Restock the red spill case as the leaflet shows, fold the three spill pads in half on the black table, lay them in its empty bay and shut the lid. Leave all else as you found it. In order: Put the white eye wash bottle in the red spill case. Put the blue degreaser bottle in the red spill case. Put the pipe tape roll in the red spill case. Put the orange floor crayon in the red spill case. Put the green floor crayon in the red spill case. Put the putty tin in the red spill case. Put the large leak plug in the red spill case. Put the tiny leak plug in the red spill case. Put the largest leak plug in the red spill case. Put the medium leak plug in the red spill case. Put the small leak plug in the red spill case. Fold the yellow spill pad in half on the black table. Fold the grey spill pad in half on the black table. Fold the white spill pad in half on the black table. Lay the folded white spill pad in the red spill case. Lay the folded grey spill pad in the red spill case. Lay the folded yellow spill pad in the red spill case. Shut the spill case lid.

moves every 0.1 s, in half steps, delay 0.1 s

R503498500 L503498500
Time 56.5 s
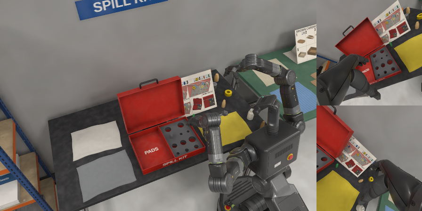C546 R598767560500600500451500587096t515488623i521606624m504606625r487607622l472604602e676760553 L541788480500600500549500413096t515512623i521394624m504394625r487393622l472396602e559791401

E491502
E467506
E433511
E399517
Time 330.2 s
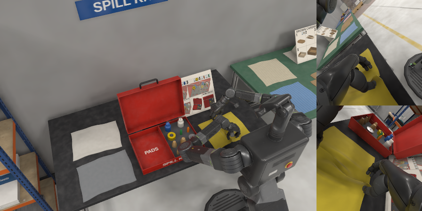C546 R587865570500600500407500463037t515521625i524572625m506572625r490540566l479539560e674806544 L608865523500600500407500463040t515481625i524426625m506426625r490460566l479461559e525822468

R502506494 L499508497
R502508494 L498508499501498498500
R502508494 L499508497
R502506494 L499506497
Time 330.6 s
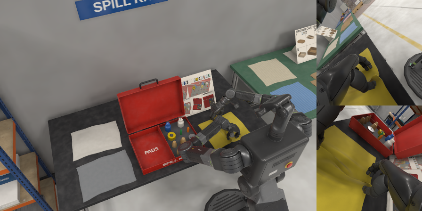C546 R587867569500600500407500463037t515521625i524572625m506572625r490540566l479539560e674807543 L607867523500600500407500462040t515481625i524426625m506426625r490460566l479461559e525823467

hold
hold
hold
R499500497 L501500498
R499502497 L500502500
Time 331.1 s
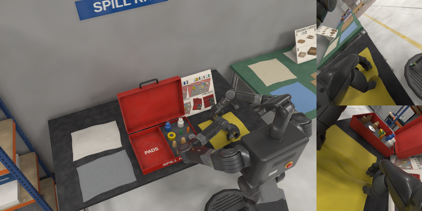C546 R587867569500600500407500463037t515521625i524572625m506572625r490540566l479539560e675807543 L607867523501600500407501462040t515481625i524426625m506426625r490460566l479461559e525824466

R499504497 L499504497
R501504498 L499504497
R501506498 L499506497
R501508498 L498506499
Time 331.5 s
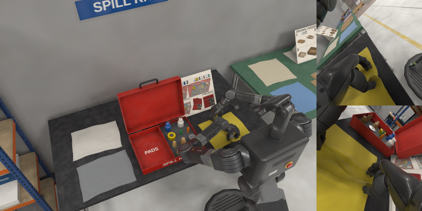C546 R587868569500600500407500463036t515521625i524572625m506572625r490540566l479539560e675807543 L607868523501600500407501462040t515481625i524426625m506426625r490460566l479461559e525824466

Rt500501500 L498506499
hold
hold
Lt500499500
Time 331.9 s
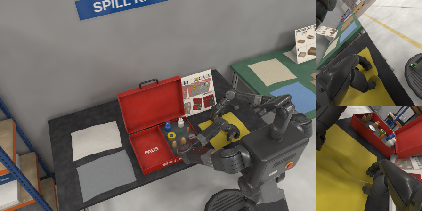C546 R587868569500600500407500463036t515521625i524572625m506572625r490540566l479539560e674808543 L608868523501600500407501462040t515481625i524426625m506426625r490460566l479461559e525824466

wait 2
Rt500506500i500495500m500496501 Lt500495500i500505500m500504500
hold
Ri500495500m500495500 Lm500504500
R501506498498500499500t500501500i500494500m500499500 Lt500494500i500506500m500504501
Ri500495500 L499504497t500494500i500501500m500504501
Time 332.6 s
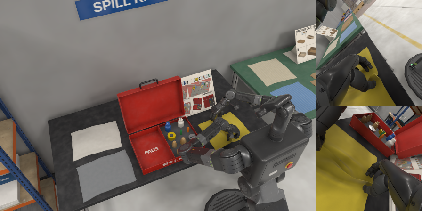C546 R587868569500600500407500463031t515522625i524566626m506571626r490540566l479539560e674808543 L608868523501600501407501462035t515480625i524427626m506431625r490460566l479461559e525824466

Ri500494500 Lt500493499m500505500
Ri500494500 Lt500492499m500506499
Ri500494500 Lm500506499
Ri500493500 Lm500505500
